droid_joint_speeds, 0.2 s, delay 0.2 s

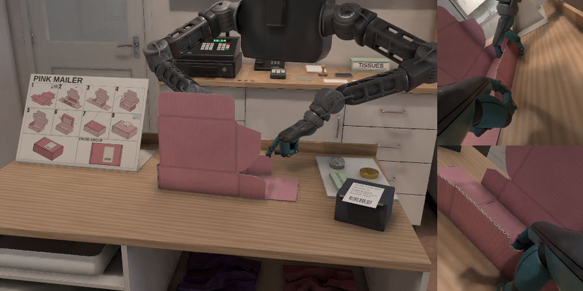R joints 63 30 -89 89 42 -49 44, 575 -34 17, -2 0 -100, 88 48 -2, 36, tips 15 20 124, 21 70 125, 4 72 125, -12 75 122. L joints 42 67 -71 117 57 -36 8, 458 198 39, 5 -5 -100, -70 71 -6, 0, tips 33 -78 94, 29 -110 121, 6 -40 64, -10 -38 59. Torso joints 419. Base. Camera 1666 606 547, -83 -45 -34, -47 88 0

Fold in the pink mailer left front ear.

[0.00, -0.01, 0.00, -0.01, 0.01, 0.00, -0.01, 0.50, 0.000, 0.000, 0.000, 0.000, 0.012, -0.004, 0.000, 0.006, 0.001, 0.000, 0.000, 0.000, 0.20, -0.08, -0.02, -0.35, 0.62, 0.03, -0.66, 1.00, 0.000, 0.000, 0.000, 0.000, 0.000, 0.000, 0.000, 0.000, 0.000, 0.000, 0.000, 0.000, 0.000, 0.000, 0.000, 0.00]
